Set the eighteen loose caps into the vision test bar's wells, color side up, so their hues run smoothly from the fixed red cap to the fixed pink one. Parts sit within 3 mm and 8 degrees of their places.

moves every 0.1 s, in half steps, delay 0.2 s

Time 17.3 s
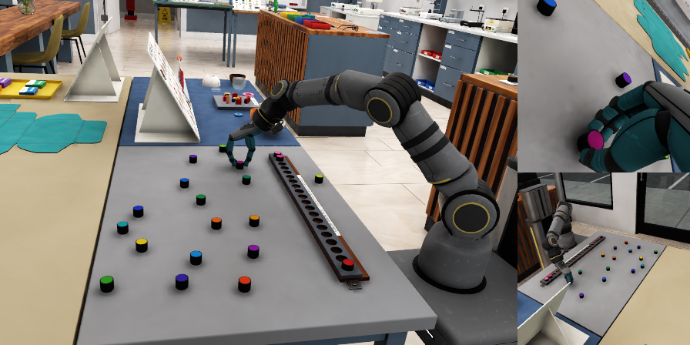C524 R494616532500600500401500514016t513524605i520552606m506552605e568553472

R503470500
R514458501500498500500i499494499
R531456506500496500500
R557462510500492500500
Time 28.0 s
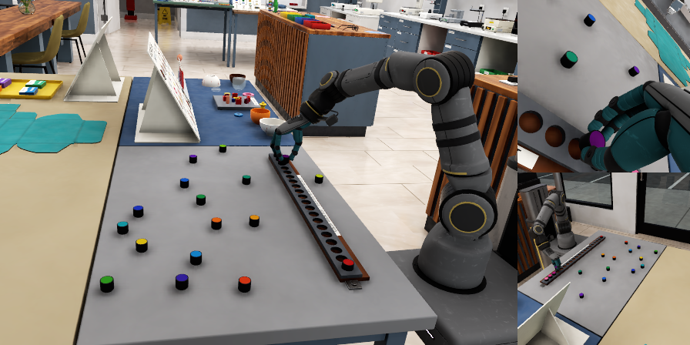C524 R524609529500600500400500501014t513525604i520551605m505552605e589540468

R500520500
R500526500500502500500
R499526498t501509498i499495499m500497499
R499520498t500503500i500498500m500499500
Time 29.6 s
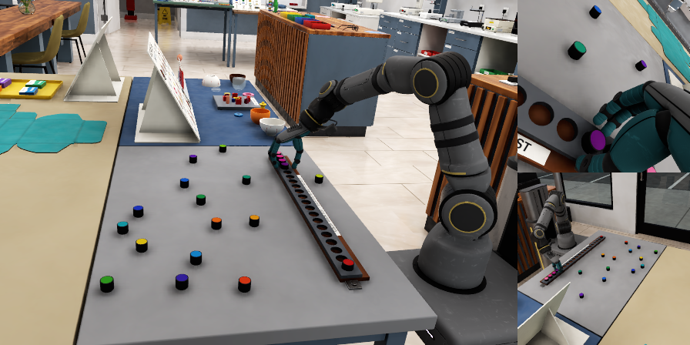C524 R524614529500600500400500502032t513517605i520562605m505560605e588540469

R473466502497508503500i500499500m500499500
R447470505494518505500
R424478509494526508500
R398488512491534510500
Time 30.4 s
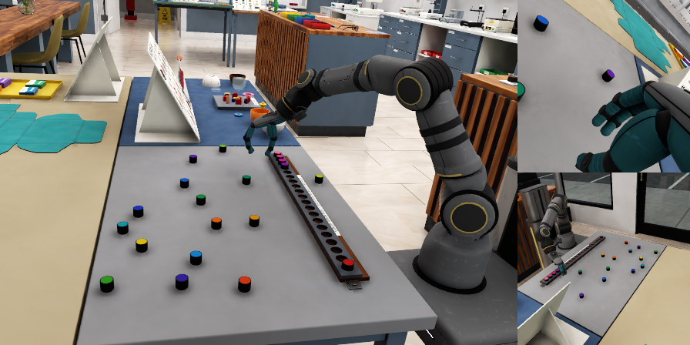C524 R501607532492599493404494528030t513518605i520561605m505560606e578546471

R368500516489544515500
R378502513490542513500
R391506513492538512500
R414510509493530511500
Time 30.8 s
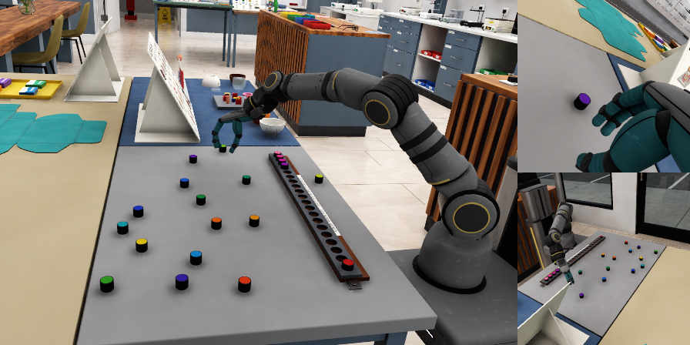C524 R479607535482598489415490552030t513518605i520561605m505560606e564558472

R433514507495524509500
R454514504495516507500
R469512503498512504500
R483508504
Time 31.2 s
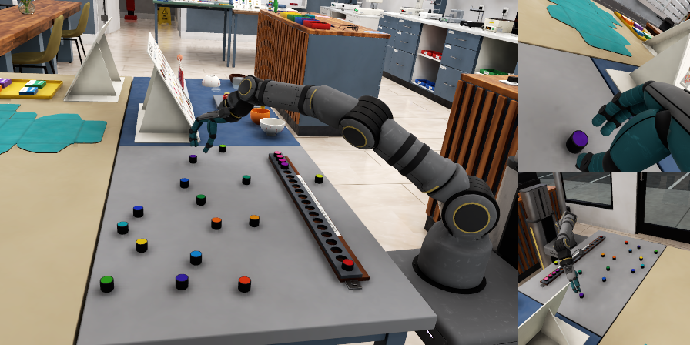C524 R465609537475596489425488565030t513518605i520561605m505560606e557569475

R491506502
hold
R497500500498500501500
R499500498
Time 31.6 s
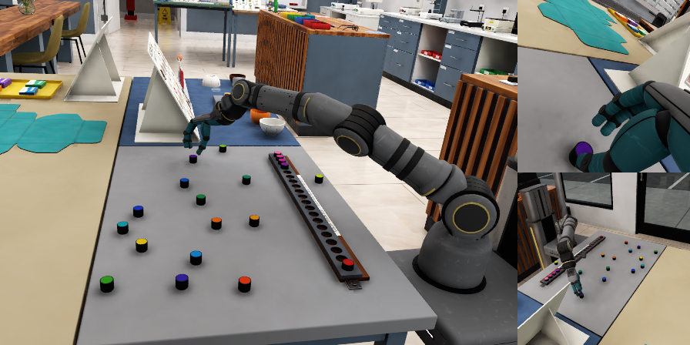C524 R463611537474596490427488568030t513518605i520561605m505560606e556571476

hold
hold
hold
R500508500
R500518500
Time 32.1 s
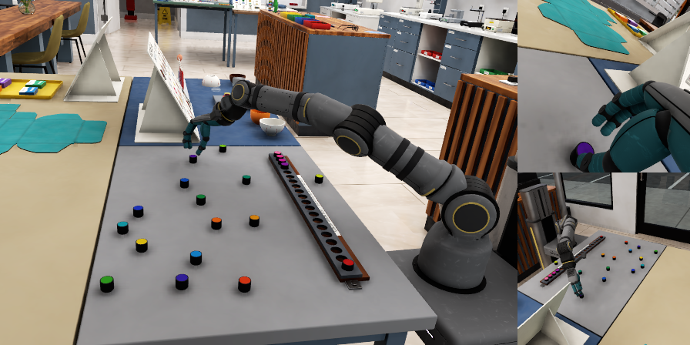C524 R463611537474596489427488568030t513518605i520561605m505560606e556571476

R500526500
R500526500t500503500i500497500m500496500
R500522500t500505500i500494500m500494500
R500514500t500505500m500494500
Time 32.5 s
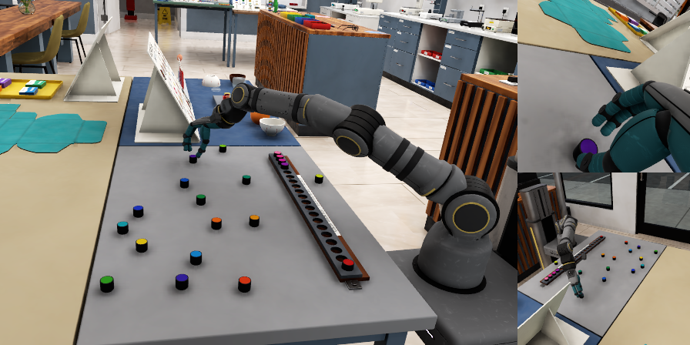C524 R463614537474596489427488568030t513518605i520561605m505560606e556572476

R500508500t500505500i500494500m500494500
Rt500505500i500494500m500494500
Rt500505500i500494500m500494500
Rt500502499i500498499m500498499
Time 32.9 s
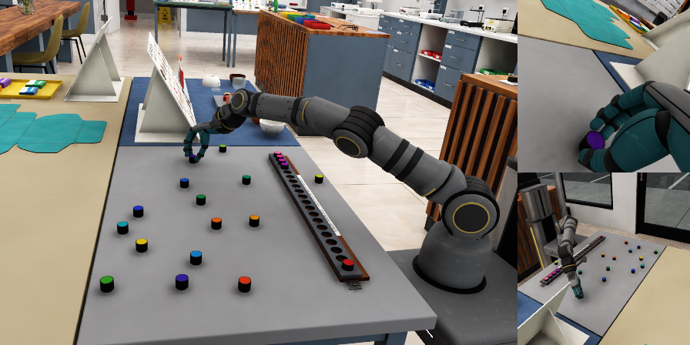C524 R463616537474596489427488568018t513523605i520554606m505553606e555572475

Rt500507498i499498499m500497498
R500498500t500511496i499496498m500495497
R500486500t501512496
R504472499
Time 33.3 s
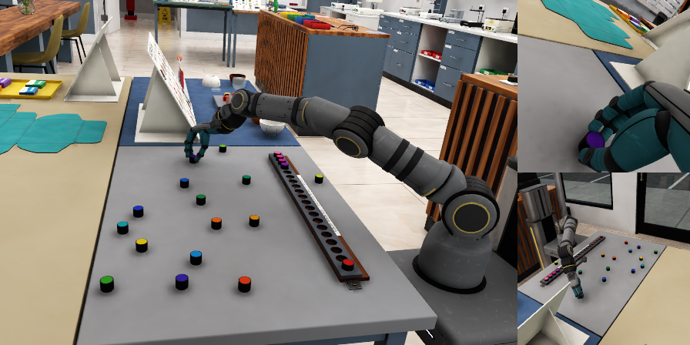C524 R463616537474596489427488568015t513524605i520552605m505552606e555572475

R516460497500496500500
R530456493500490500500t500510497m499494497
R556460490500480500500
R581470485500472500500
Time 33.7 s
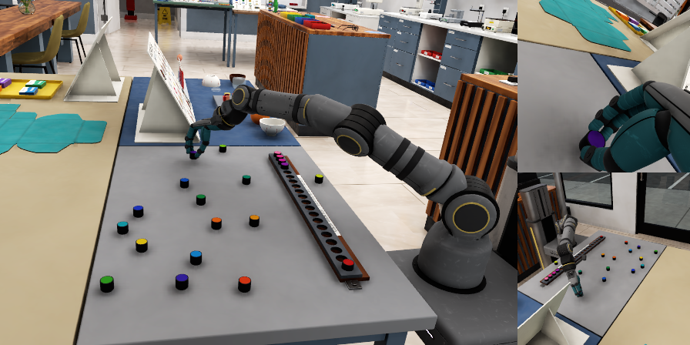C524 R465611537474596489426488566014t513525604i520552605m506552606e557568475

R607482479500464500500
R623492473500458500500e580416490
R631498469500454500500
R635500468500452500500
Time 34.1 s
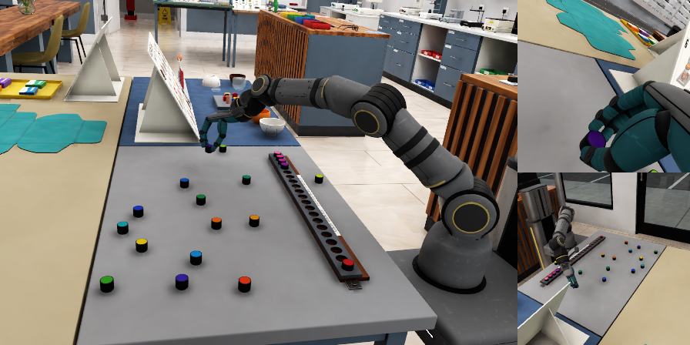C524 R479607534476596485417487554014t513525604i520552605m505552605e568553473

R636500470499452498500
R635498471500454497500
R622500474499458498500
R609502477499462498500
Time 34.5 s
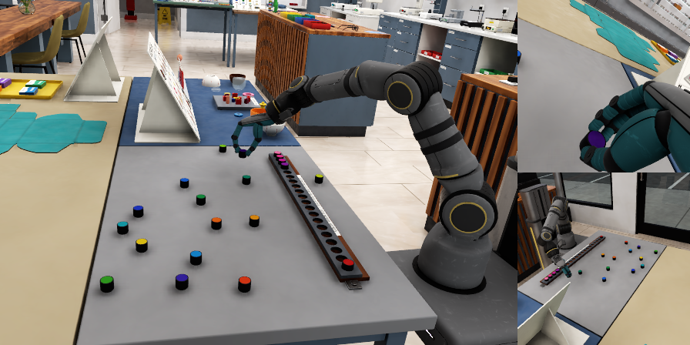C524 R502607528480596479405487529014t513525604i520552605m505552605e582544472

R587506482499470498500
R568506488499476498500
R546506493499484498500
R530506496499490498500
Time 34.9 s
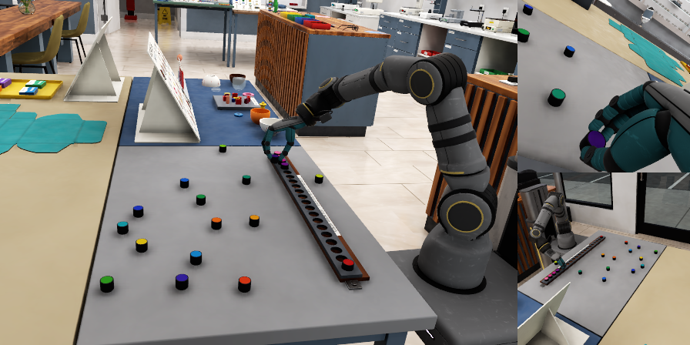C524 R520607524485596476401487508014t513525604i520552605m505552605e589541471

R516506497500494497500
hold
R503502500
hold
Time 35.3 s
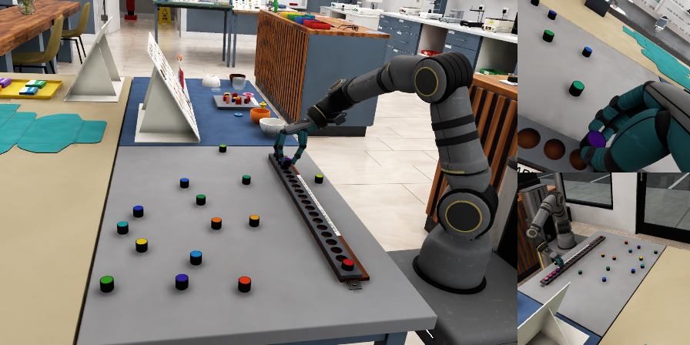C524 R526609523487596475401487501014t513525604i520552605m505552605e590540472

hold
hold
R499510498
R499520498
R499526498
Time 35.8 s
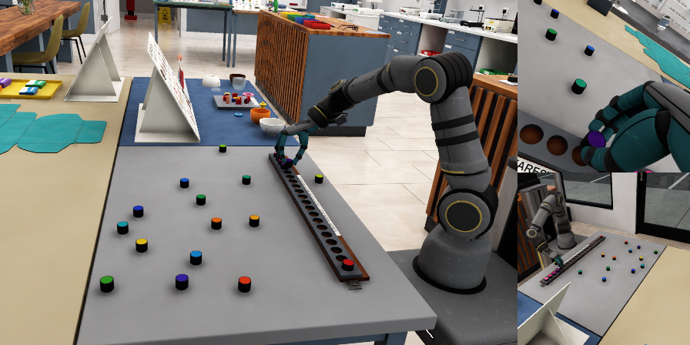C524 R526609523488596475401488501014t513525604i520552605m505552605e590540472

R498526501t500508499m500496499
R500520500t500503500i500499500m500499500
R500516500t500499500i500501500m500501500
Ri500502500
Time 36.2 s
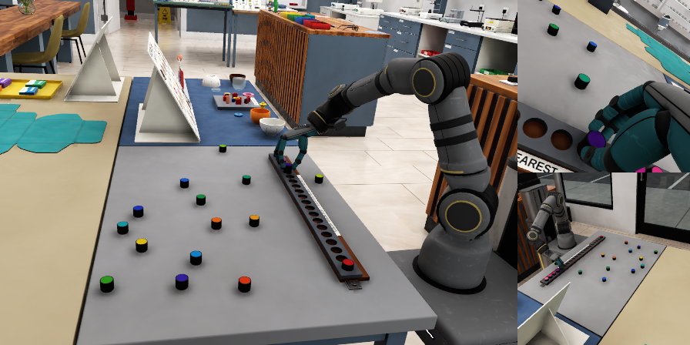C524 R526613523488596475401488501015t513524604i520552605m505552605e589541473

Rt500498500i500502500m500502500
Rt500497500i500502500m500502500
Rt500493500i500506500m500507499
Rt499491500
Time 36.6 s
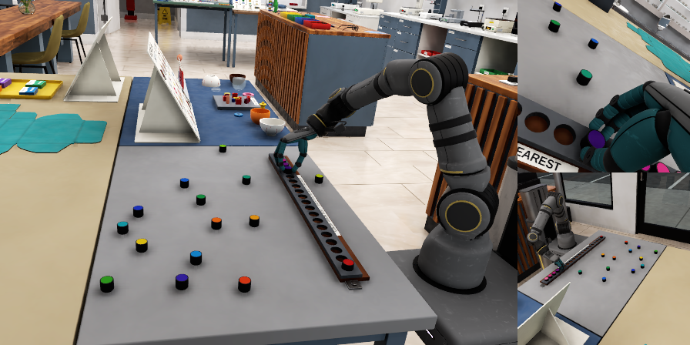C524 R526614523488596475401488501018t513524604i520554605m505554606e589541473

Rt499490501m500505500
R499500498t499489501
R499492498t499489501
R497482497t499490501
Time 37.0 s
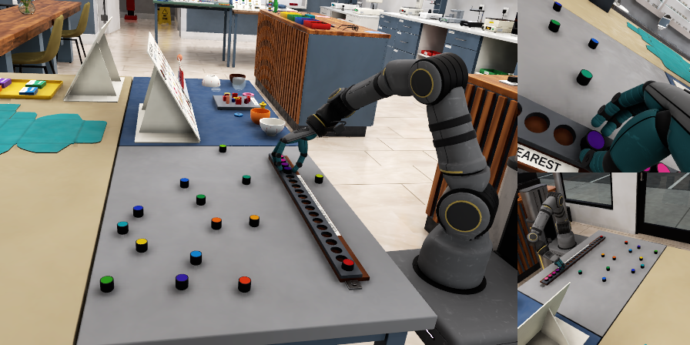C524 R526614523488596475401488501027t513521603i520560605m505561605e589541473

R494470487t500500501
R488466473501498502500t500505500
R479472450503498500500t500506500
R470480426504496499500
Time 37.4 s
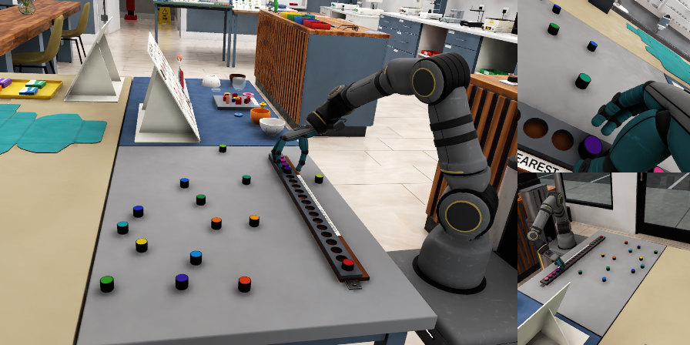C524 R525611522488596475401488501035t512513605i520560605m505561605e591540471

R461488403506496498500t500502500
R453494388507496496500
R451498379507496496500
R450500378507496496500
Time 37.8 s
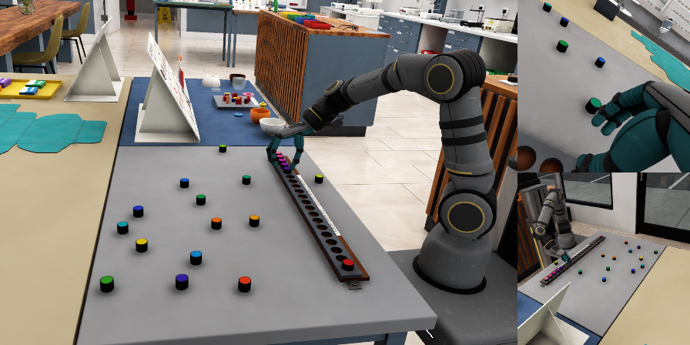C524 R520608509489597477401488499031t512517605i520560605m505561605e596537464

R450500378507496496500
R450498378509496498500
R450498378509496498500
R450498378509496498500
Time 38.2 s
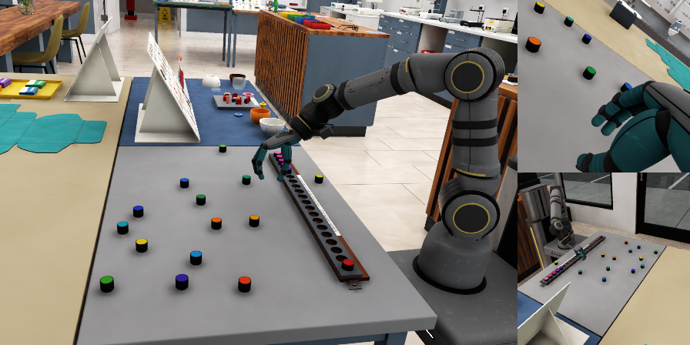C524 R511608488492598482400491496030t512518605i520560605m505561605e601535459

R450500378506496498500
R450500378506496498500
R450500378506496498500
R449498376507494496500
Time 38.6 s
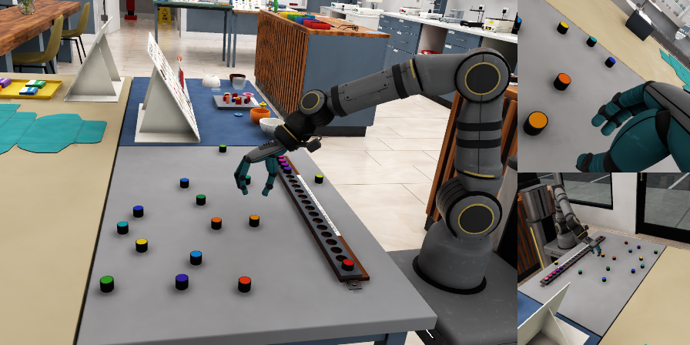C524 R502608467494599486400493493030t512518605i520560605m505561605e600535456

R449498376509496498500
R450498378507496499500
R450500378507496499500
R451500379506496498500
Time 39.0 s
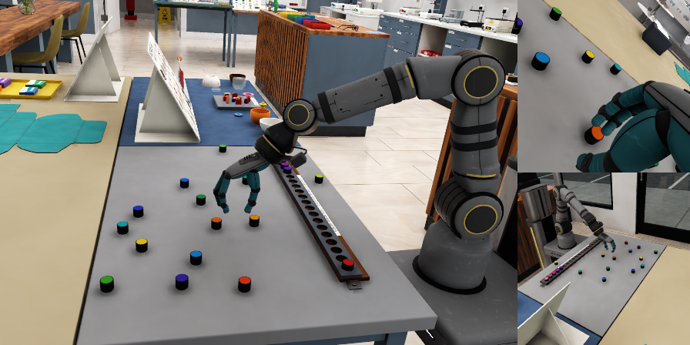C524 R493607446496600491401495490030t512518605i520560605m505561605e594537453

R450500378507496496500
R451500379506496498500
R455502389506496498500
R461506403504498499500
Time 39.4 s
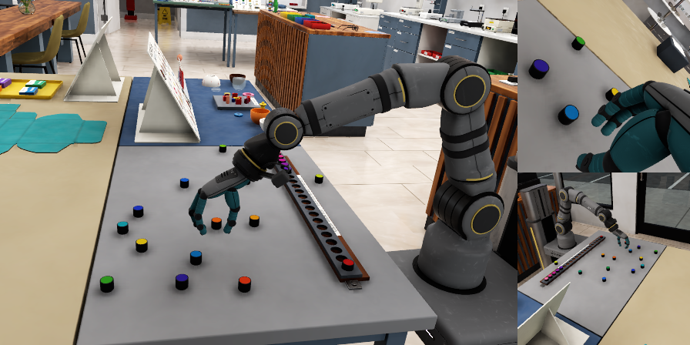C524 R484607425498600496401498487030t512518605i520560605m505561605e584541445

R469510425504498499500
R477512441503498500500
R484512462503498500500
R488512473
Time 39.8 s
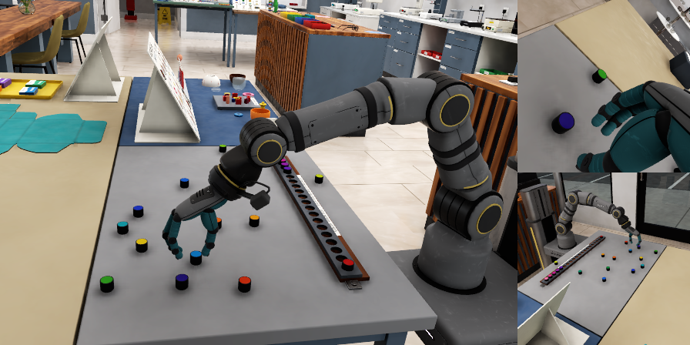C524 R477609408500600499401500486030t512518605i520560605m505561605e576547438

R493508485
R496506493
hold
hold
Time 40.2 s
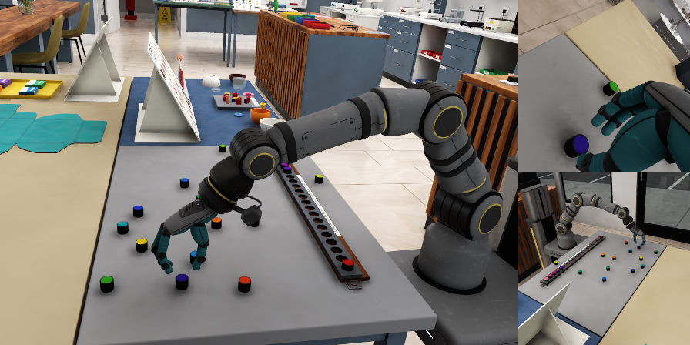C524 R476611404500600500401500485030t512518605i520560605m505561605e574549436

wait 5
R501498502
hold
hold
hold
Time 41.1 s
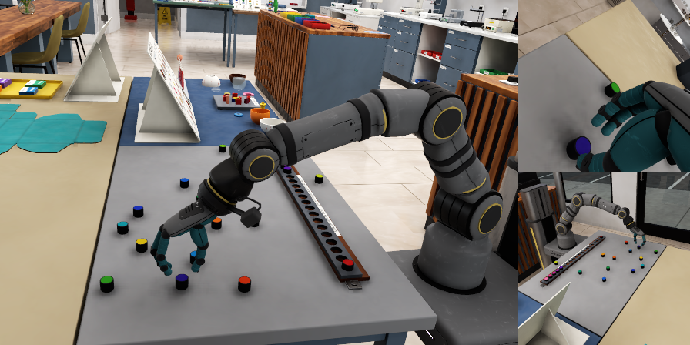C524 R476611404500600500401500485030t512518605i520560605m505561605e574549436

R498510501
R498520501
R498526501
R500526503t500503500i500497500m500497500
R500520503t500506500i500495500m500495500
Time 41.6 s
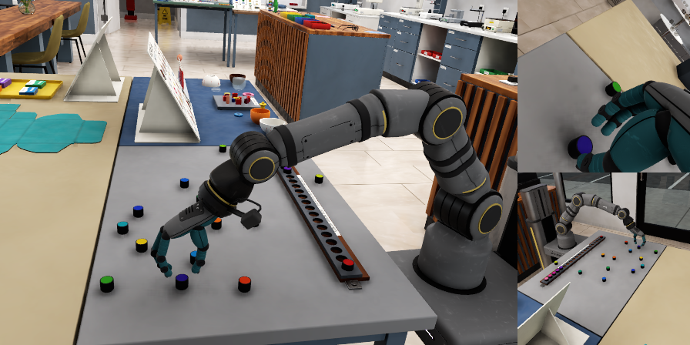C524 R476613404500600500401500485030t512518605i520560605m505561605e574549435

R500514503i500495500m500495500
Rt500505500i500494500m500495500
R500502500t500505500i500494500m500495500
Rt500505500i500494500m500495500
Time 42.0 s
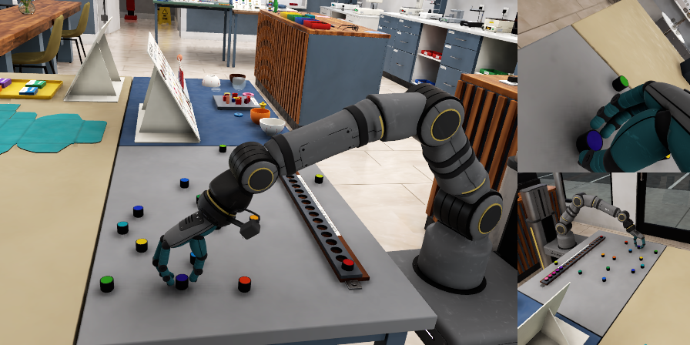C524 R476616404500600500401500485019t513523605i520555606m505556605e573550435

Rt500500499i499499500m500495500
Ri499500499
R498498501t501507499i499495499m500498499
R500486503t501513497i499493498m500498498
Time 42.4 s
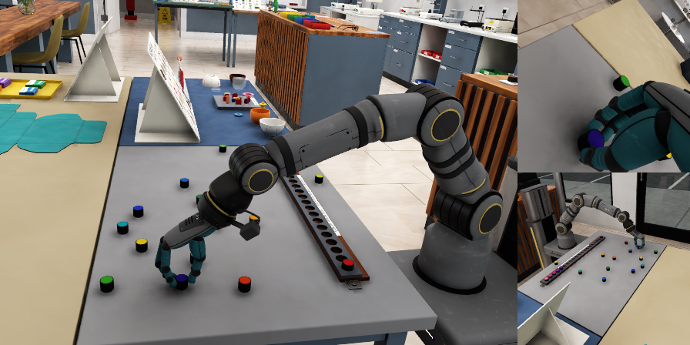C524 R476616404500600500401500485016t512523605i520553606m505551606e573550435

R501470504
R506458513t501510497
R513456528m500497498
R524462553500502500500
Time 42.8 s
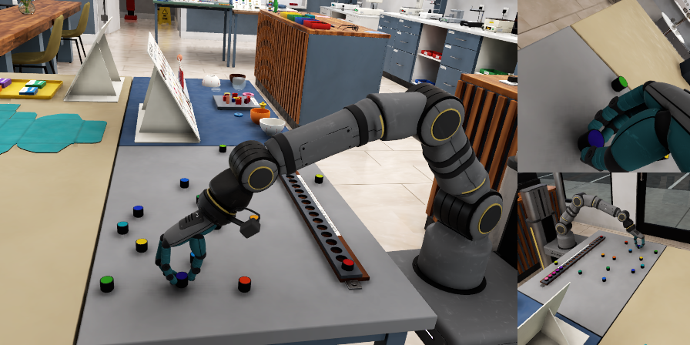C524 R476614404500600500401499485014t512525605i520552606m505552605e574549436

R533470577500504500500
R542482600t501510497
R549490615502504499500m500496499
R554496624502504499500t501511497
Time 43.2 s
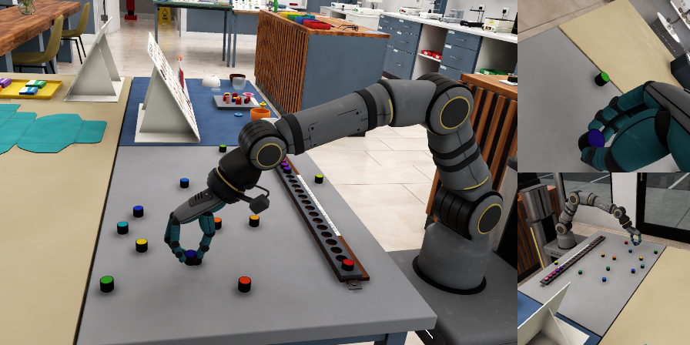C524 R480607414499600500401499486014t512525604i520552606m505551605e581543442

R555498626500506497500t502512497i499493498
R554500627499506498500t502513497i499492498m500495498
R554500627502506499500
R554500627502506499500t502512497
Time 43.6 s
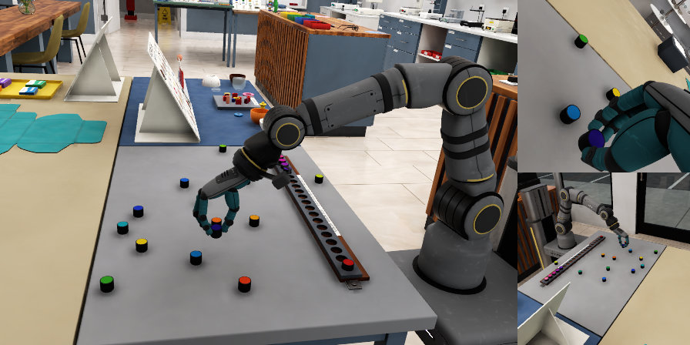C524 R491607437500600500401500490014t512525604i521552606m505552605e592538450

R555500626
R555500626499506498500
R554500624
R554500627500506500500
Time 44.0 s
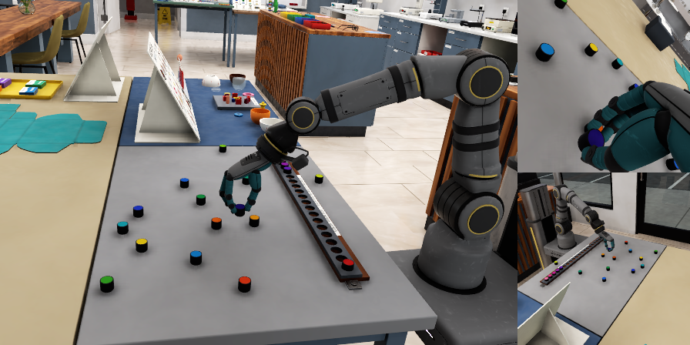C524 R500607456500600500400500492013t512525605i521552606m505551605e601535455

R554500627
R554500627502506499500
R552500626
R554500627502506499500
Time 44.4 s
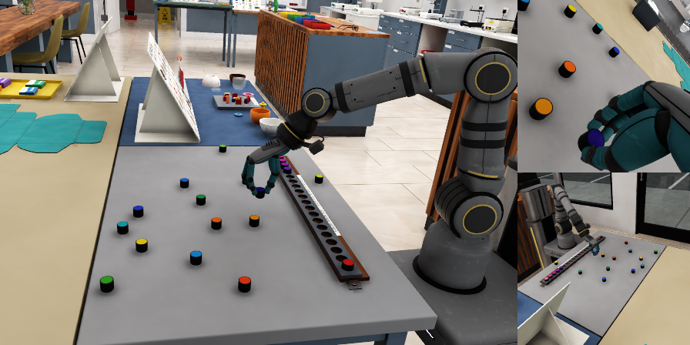C524 R510607478499600499400499495013t512525605i521552606m505551605e606535457

R554500624
R551502614502506499500
R542504600
R532506580
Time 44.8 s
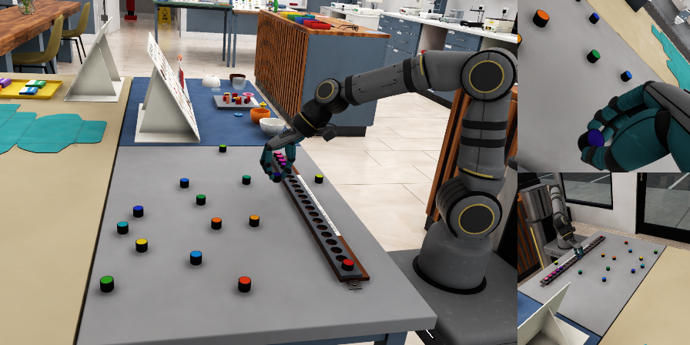C524 R520607500500600500400500498013t512525605i521552606m505551605e605535459

R526508562500502500500
R517508543
R512508527502502499500
R506504516
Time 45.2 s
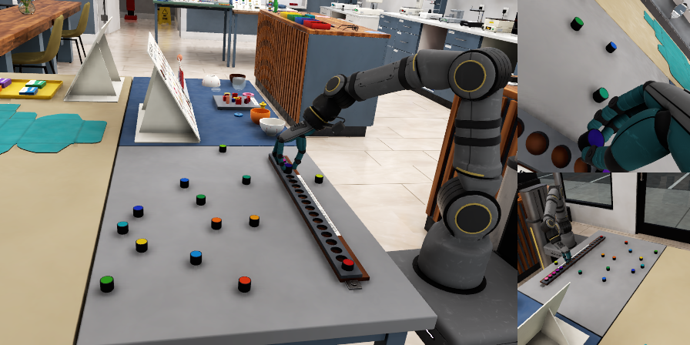C524 R526608513500600500400500500013t512525605i521552606m505551605e601536461

R504504507
R500502503
hold
hold
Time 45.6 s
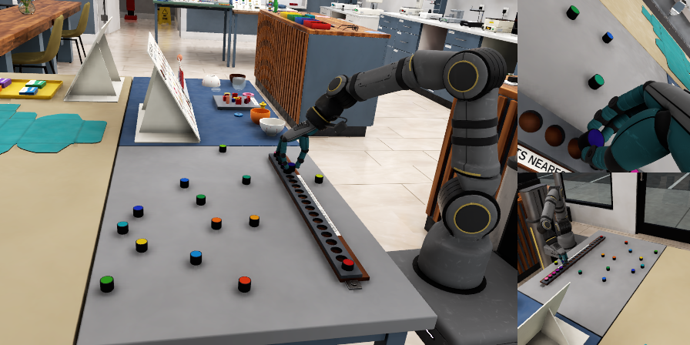C524 R527609516500600500400500501013t512525605i521552606m505551605e600536462

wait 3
R499500498
Rt503512496i498492497
hold
R497500500
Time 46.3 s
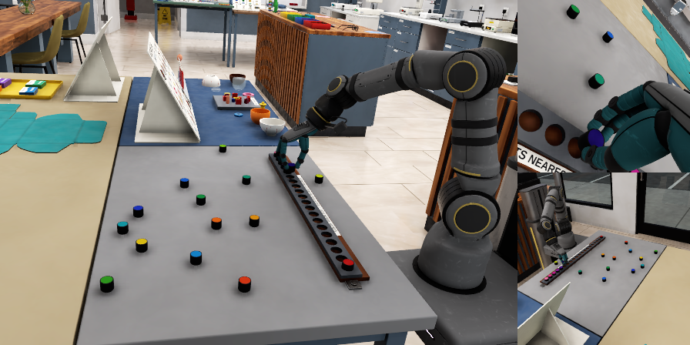C524 R527609516500600500400500501013t512525605i521552606m505551605e600536462

hold
hold
R500510500
R500520500
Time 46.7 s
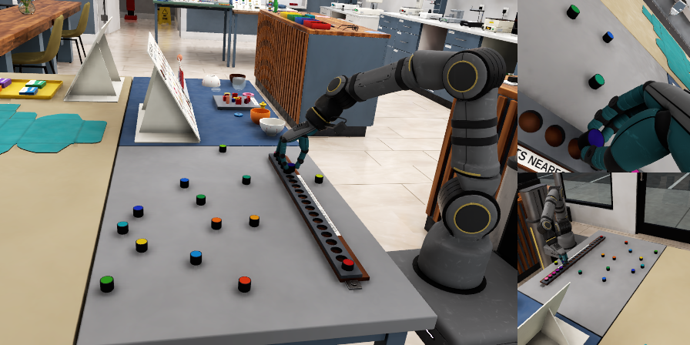C524 R527609516500600500400500501014t513525604i521552606m505551605e600536462

R498526501
R498524501t501509498i498494498m500497499
R498520501t500503500i499498500m500499500
R500514500t500499500i500501500m500501500
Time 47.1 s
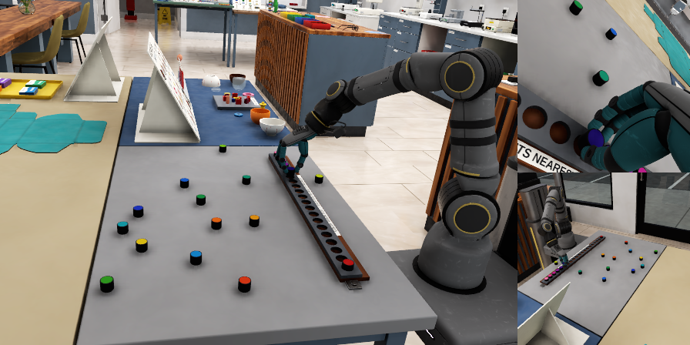C524 R527613516501600500400501501014t513525604i521552606m505551605e599536462

Rt500499500m500501500
Rt500499500i500502500m500502500
Rt500498500i500503500m500503500
R497502500t500495500i500508500m500506500
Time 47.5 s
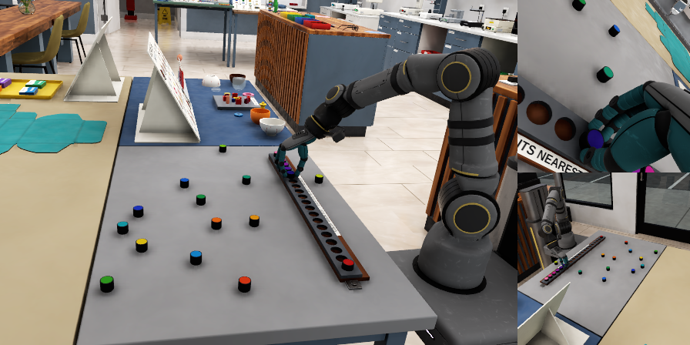C524 R527614516500600500400500501018t512523605i521553606m505553605e598536463

Rt500494499i500510499m500507500
Rt500497499i500509499
Rt500499500i500504500
Ri500499500
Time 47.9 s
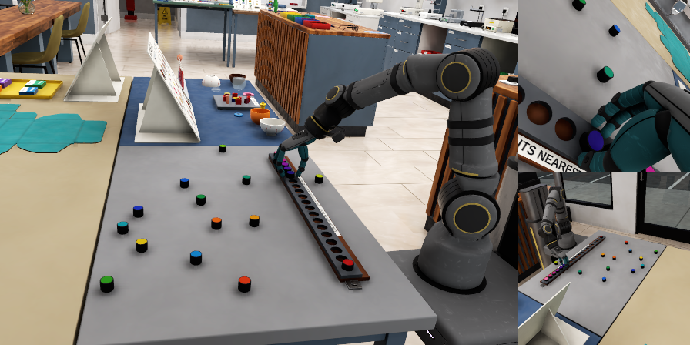C524 R527615516500600500400500501030t512518604i520562605m505559605e598536463

R499490498m500502500
R499478498
R489468493498502501500
R477466485
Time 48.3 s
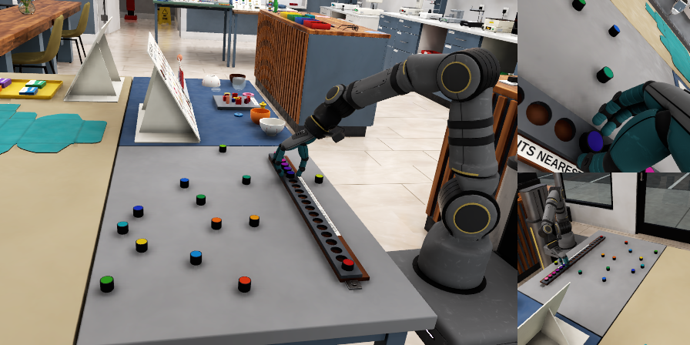C524 R527613516500600500400500501031t512518605i520562605m505561605e598536462

R456470469498504501500
R436476454497506503500m500499500
R415486441497510503500
R398494431495512504500
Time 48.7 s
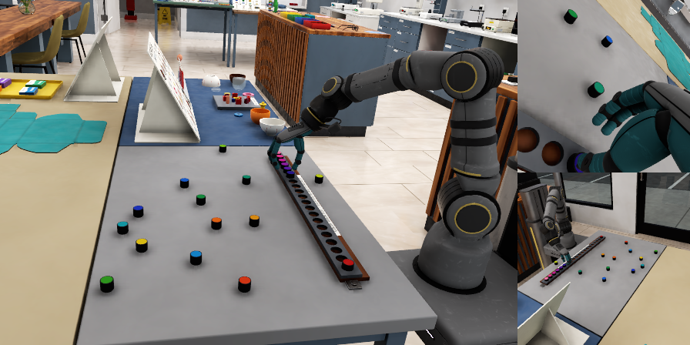C524 R519607510499600499400499504030t512518605i520561605m505561605e599536461

R390498425495512504500
R388500422495512504500
R388500419495512504500e437518474
R388500419495512504500
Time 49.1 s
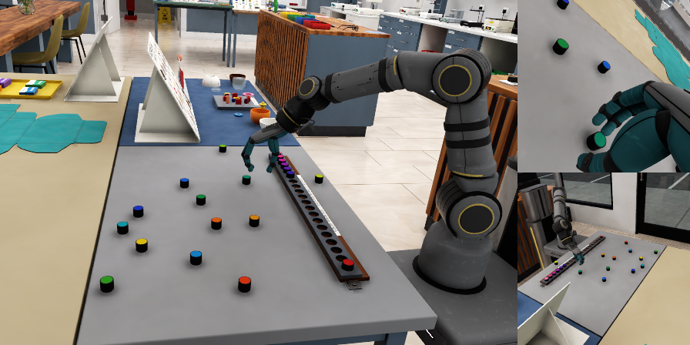C524 R502607500498600497401498510030t512518605i520561605m505560605e592538460

R387500420495512504500
R388500422495512504500
R388500422495512504500
R388500422495512504500
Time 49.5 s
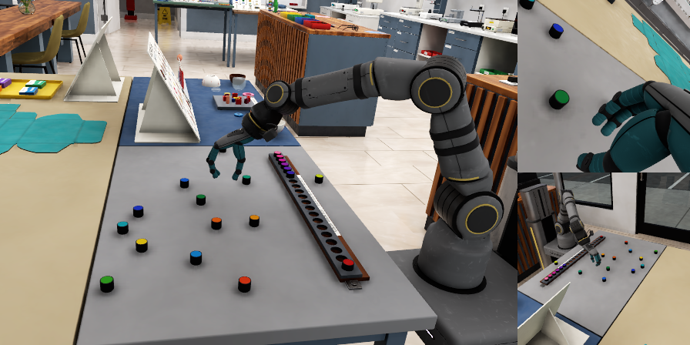C524 R480607484496600494402497518030t512518605i520561605m505560605e579542454

R388500422495512504500
R389500423495512504500
R397502427495510504500
R407506435497510505500
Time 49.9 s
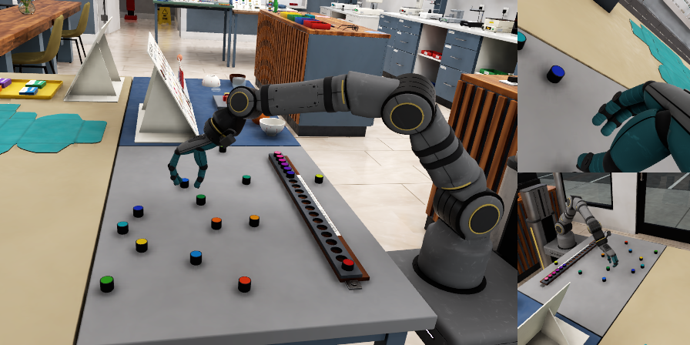C524 R463607473494599492403496525030t512518605i520561605m505560605e566553449

R425510448497508505500
R443512459497506503500
R461512472497504503500
R473512483
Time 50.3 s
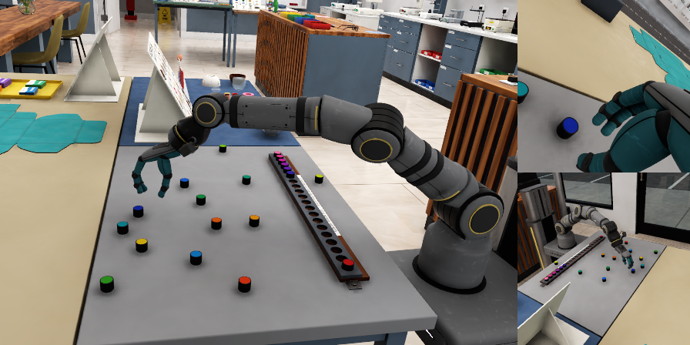C524 R449608463492599491405495530030t512518605i520561605m505560605e555566447

R484508490
R491506495
hold
hold
